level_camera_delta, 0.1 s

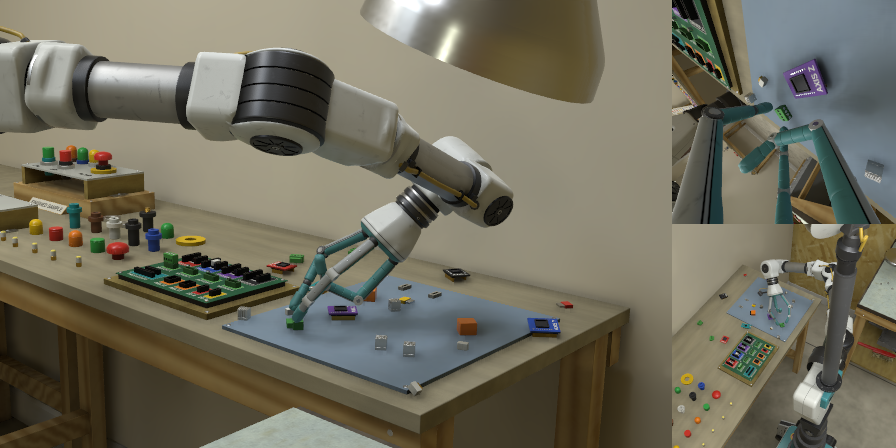R -37 400 1196, -70 71 -9, 46 35 -81, 52, tips 0 -27 200, -38 -22 123, -23 13 199. Base. Camera 418, 0 22 98, 100 -2 0

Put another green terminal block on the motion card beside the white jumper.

R500511500500501500501t500500500i500500500m500500500 B500500500
